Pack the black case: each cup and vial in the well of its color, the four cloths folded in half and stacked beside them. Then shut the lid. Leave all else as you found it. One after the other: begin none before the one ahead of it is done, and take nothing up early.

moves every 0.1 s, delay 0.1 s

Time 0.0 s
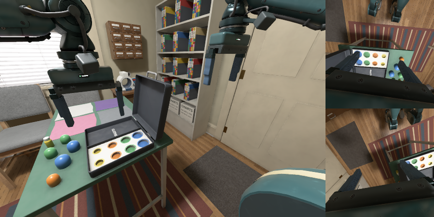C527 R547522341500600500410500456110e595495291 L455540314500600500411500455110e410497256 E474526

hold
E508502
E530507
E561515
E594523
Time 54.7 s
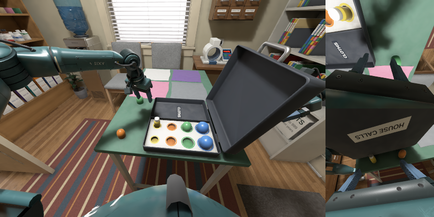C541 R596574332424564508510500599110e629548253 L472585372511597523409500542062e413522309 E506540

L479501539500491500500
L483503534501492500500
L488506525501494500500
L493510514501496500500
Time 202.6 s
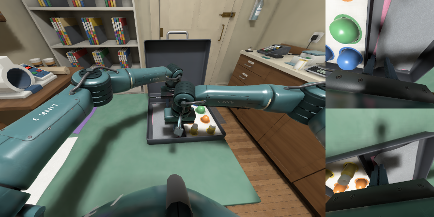C541 R513600330498598520400500493002e587539299 L509601375499598521400500494026e452538317 E506540

hold
L500502500
hold
L500501500
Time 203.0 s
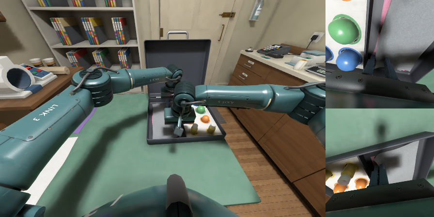C541 R513600330498598520400500493002e587539299 L509601375499598521400500494026e452539317 E506540

L500501500
L500502500
hold
hold
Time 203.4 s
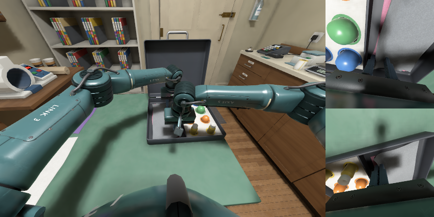C541 R513600330498598520400500493002e587539299 L509602375499598521400500494026e452539317 E506540

hold
L500500500500500500494
L500501500
hold
L500502500
L500502499500500500495
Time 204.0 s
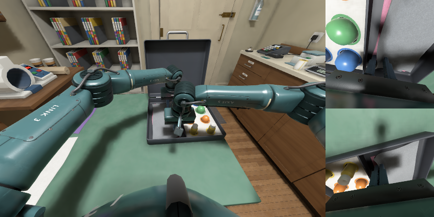C541 R513600330498598520400500493002e587539299 L509602375499598521400500494020e452539317 E506540

hold
L501501500
L501502500
L500502500499500500495
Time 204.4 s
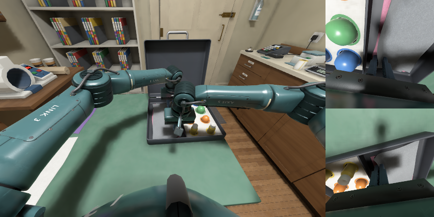C541 R513600330498598520400500493002e587539299 L509602375499598521400500494015e452539317 E506540

L500501500
L501501500500500500500
hold
hold
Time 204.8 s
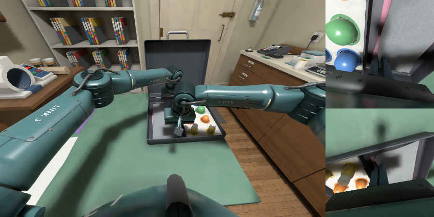C541 R513600330498598520400500493002e587539299 L509602375498598521400500493011e453539317 E506540

hold
L500499500
L500496500
hold
L500498500500500500515
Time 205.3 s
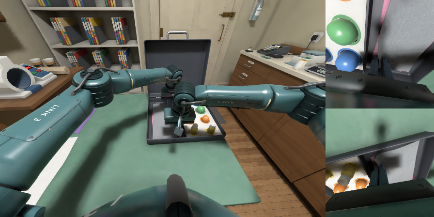C541 R513600330498598520400500493002e587539299 L509601375498598521400500493010e452539317 E506540

L499499500
L497499500500500500527
L496500500
L497500500
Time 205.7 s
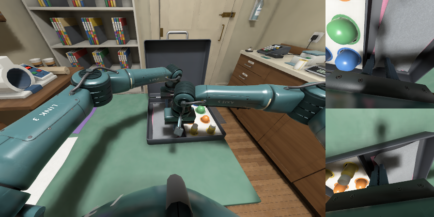C541 R513600330498598520400500493002e587539299 L508601375498598520400500493038e451538317 E506540

L498501500
L499502500
L500503500
L500504500
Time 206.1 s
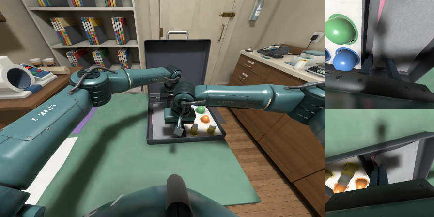C541 R513600330498598520400500493002e587539299 L508602375498598520400500493038e451539317 E506540

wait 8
L500502500
hold
L500501500
hold
hold
L501501500500500500496
hold
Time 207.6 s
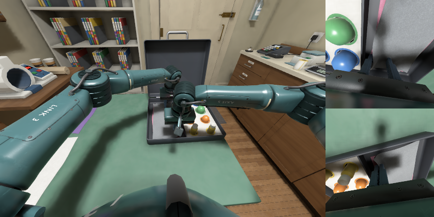C541 R513600330498598520400500493002e587539299 L508602375498598521400499493037e451539317 E506540

L502501500500500500492
L503501500
L503501500500500499497
L503501500
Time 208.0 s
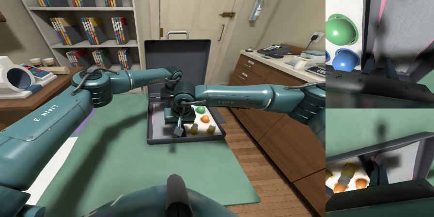C541 R513600330498598520400500493002e587539299 L508602375498598521400499493027e452539317 E506540

L503501500500500500496
L504501500500500500500
L503501501500500500497
L503501501
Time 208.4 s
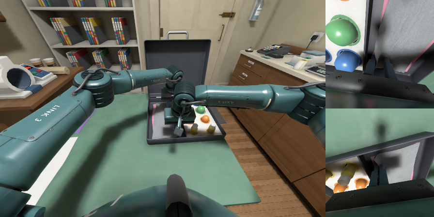C541 R513600330498598520400500493002e587539299 L509602375498598520400499493020e453539317 E506540

hold
hold
hold
R500501500500500500514
hold
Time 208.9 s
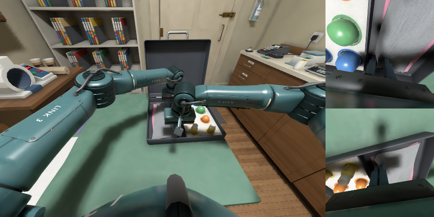C541 R513600330498598520400500493006e587539299 L510602375498598520400499493020e454539317 E506540

hold
hold
R500496500 L501498500500500499500
R500491500 L501492500
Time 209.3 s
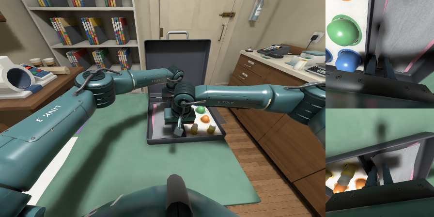C541 R513599330498598520400500493016e587539299 L510602375498598520400499493020e454539317 E506540

R500484500 L500483500
R499478500500500499500 L500476500
R497475500498500499528 L498473500499500499524
R493476499496500500500 L495473500498500499500
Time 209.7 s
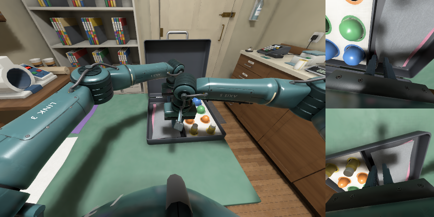C541 R512591330499598519400500493017e586535299 L510593375499598520400500493023e453535317 E506540

R489477499494500500500 L491474500496500499500
R486478499493500499500 L488476499493500499500
R484481499493500499500 L484479499492500500500
R481484499495500500500 L481482499493500500500
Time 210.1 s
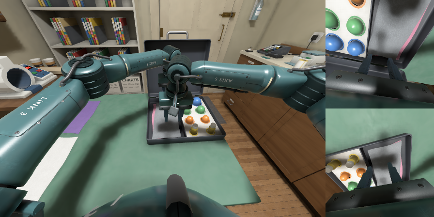C541 R507582330500600510400500493044e579531301 L505583375500599511400501493044e451531316 E506540

R479488499 L479485499
R476491498 L476489499
R475494498501500500500 L474493498
R474495498 L472494498501500500500
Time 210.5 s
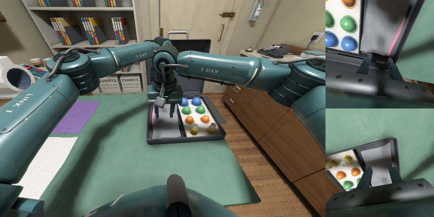C541 R497577329500600508400500493044e570528303 L495578374500600508400501493044e442528317 E506540

R476495499501500500500 L474494498
R478495498 L477494499501500500500
R482496499501500500500 L481496499
R486497499 L486497499501500501500
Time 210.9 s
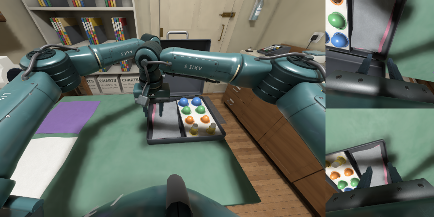C541 R488575329500600509400500493044e561527304 L485576374501599510400501493044e431526316 E506540

R492498500501500500500 L491498499
R497499500
hold
hold
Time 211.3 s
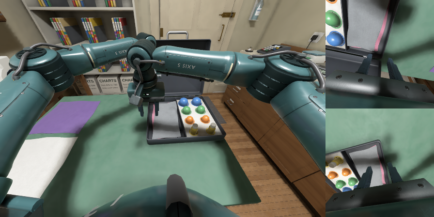C541 R485575329500599510400501493044e558526304 L482575373500599511400500493044e429526315 E506540

hold
B499502500
B497505500
B494509500
B492513500
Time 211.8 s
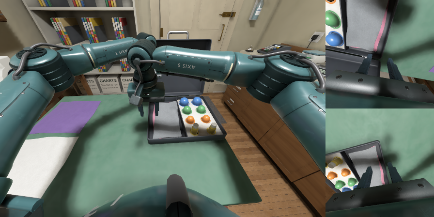C541 R485575328500599510400500493044e558526304 L482575373500599511400500493044e429526315 E506540

B489517500
B487520500
B485523500
B484525500
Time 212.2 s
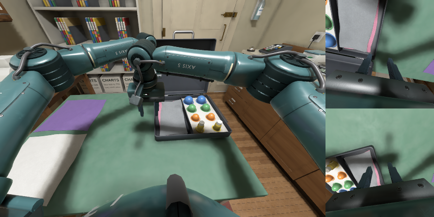C541 R485575329500599510400500493044e558526304 L482575373500599511400500493044e429526315 E506540

B482528500
B481531500
B479533499
B478535499
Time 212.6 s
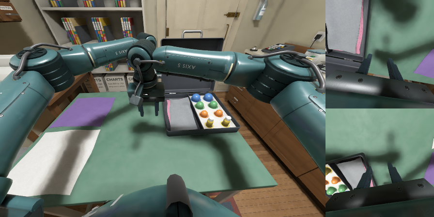C541 R485575329500599510400500493044e559526304 L483575373500599511400500493044e429526315 E506540

B476536500
B476538500
B475539500
B475539500
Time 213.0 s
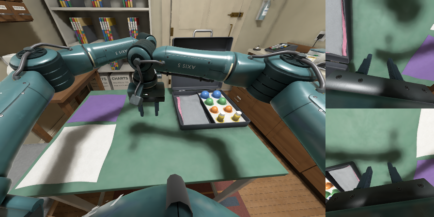C541 R485575329500599510400500493044e559526304 L482575373500599511400500493044e429526315 E506540

B475539500
L500500500 B475539500
B476538500
B476537500
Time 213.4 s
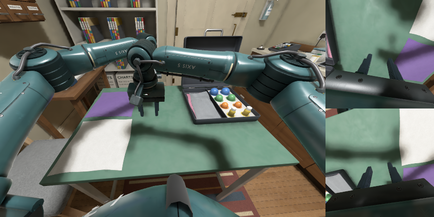C541 R485575329500599510400501493044e559526304 L482575373500599511400501493044e429526315 E506540

B477536499
B478535499
B479533500
B480531500
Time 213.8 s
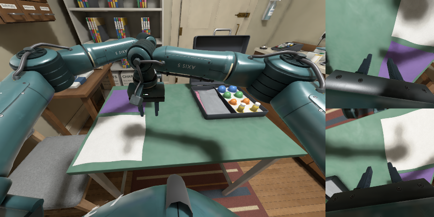C541 R485575329500599510400501493044e559526304 L482575373500599511400500493044e429526315 E506540

B482528500
B484525500
B486522500
B488519500
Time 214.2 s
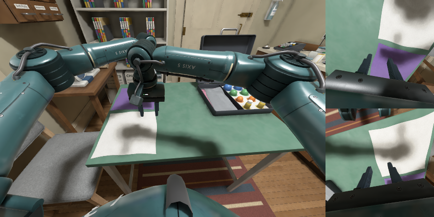C541 R485575329500599510400501493044e559526304 L482575373500599511400501493044e429526315 E506540

B490516500
B492513500
B494509500
B497505500
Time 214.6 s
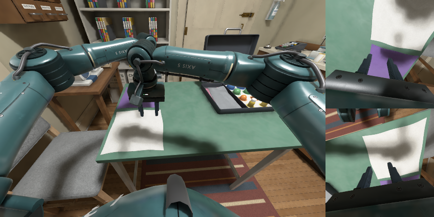C541 R485575329500599510400501493044e559526304 L482575373500599511400501493044e429526315 E506540

hold
hold
hold
hold
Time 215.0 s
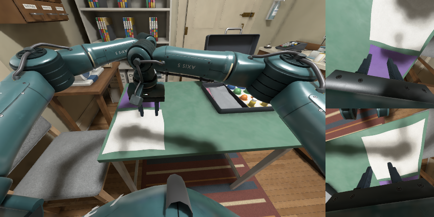C541 R485575329500599510400501493044e558526304 L482575373500599511400500493044e429526315 E506540

R496505497499500500500 L496505497499500500500
R491511494 L491510494
R486516490498500500500 L486516491498500500500
R484519488497500500500 L484520488497500500500
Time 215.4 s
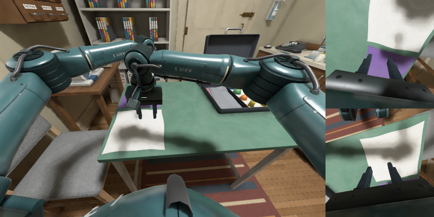C541 R482579326500600509400500493044e556528305 L479579371500600509400500493044e425528315 E506540

R483522488497500500500 L482522487496500500500
R483522488497500500500 L482521487496500500500
R482522487497500500500 L482521487497500500500
R483522487497500500500 L483521488497500500500
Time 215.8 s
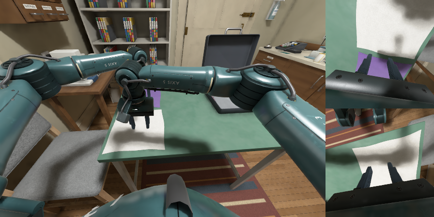C541 R474588321500600504400500493044e549534305 L471588365500600504400500493044e416532313 E506540

R485523489497500500500 L485523489497499500500
R488523491 L488524491497500500500
R492523494498500500500 L492523494
R496521497 L495521497
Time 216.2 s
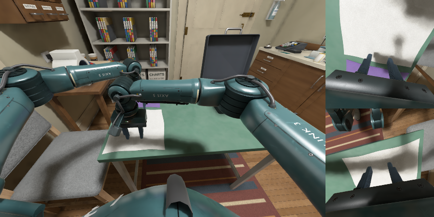C541 R469598317500600500400500493044e544539305 L466598362500600500400500493044e411537311 E506540

R498518499 L498517499
R499513500 L500513499
R500507500 L500507500
hold
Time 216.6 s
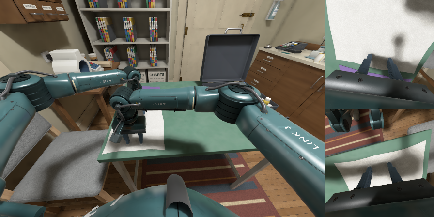C541 R469604316500600500400500493044e543542305 L466604361500600500400500493044e411539311 E506540

hold
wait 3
R501500501
hold
R501500500
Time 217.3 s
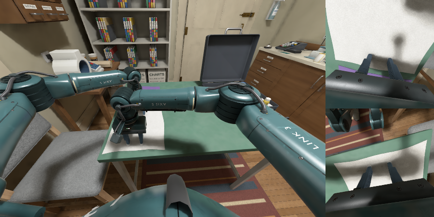C541 R469604317500600500400500493044e543542305 L465604361500600500400500493044e411539311 E506540

hold
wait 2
R500501500 L500502500
R500502500 L500503500
R500503500 L500504500
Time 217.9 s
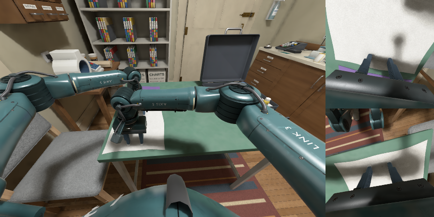C541 R469604317500600500400500493044e543543305 L466604361500600500400500493044e411540311 E506540

R500504500 L500503500
R500504500 L500503500
R500504500 L500504500
R500504500
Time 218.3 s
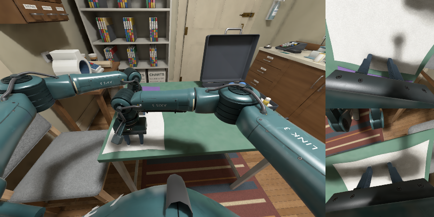C541 R469605317500600500400500493044e543543305 L465605362500600501400500493044e411540312 E506540

hold
hold
R500504500500500500494 L500504500499500499494
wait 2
R500503500 L501503500500500500500
